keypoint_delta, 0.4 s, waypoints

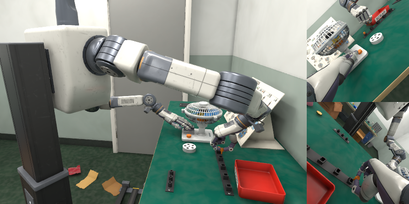R 275 441 762, -5 99 11, -99 -7 15, 2, tips 19 33 107, 19 56 109, 6 45 62, -11 43 56, -22 42 51. L 104 484 1025, 18 98 -5, -92 19 35, 31, tips 56 -104 74, 27 -144 97, 4 -155 100, -18 -145 97, -40 -122 85. Base. Camera 1356, 0 29 96, 100 1 0

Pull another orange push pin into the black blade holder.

R502521501493499505502499503t499509496i501490494m500500500r500500500l500500500 L505520500488496501462509511t500500500i500504505m500530524r500502503l500499500 B500500500
